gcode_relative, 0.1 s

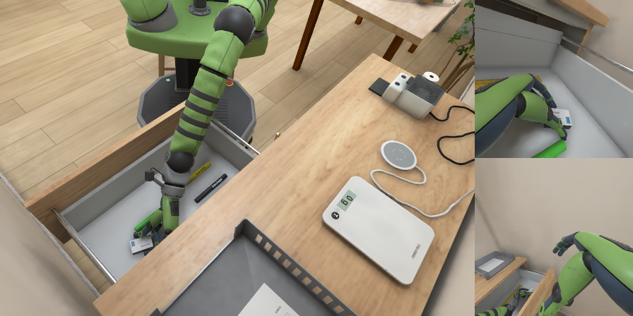R 453 -317 493, 57 47 -68, 77 -58 25, 118, tips 15 -28 141, 23 110 144, 6 110 144. L 852 -138 13, 37 -63 -68, -86 -51 0, 28, tips 16 -10 147, 15 -71 144, 7 -36 69. Camera 1145 8 845, -57 13 -81, 6 99 12

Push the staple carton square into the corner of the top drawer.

T2 G91 G1 X0.4 Y0.3 Z4.6
T2 M100 (middle) 0.0 0.4 1.9
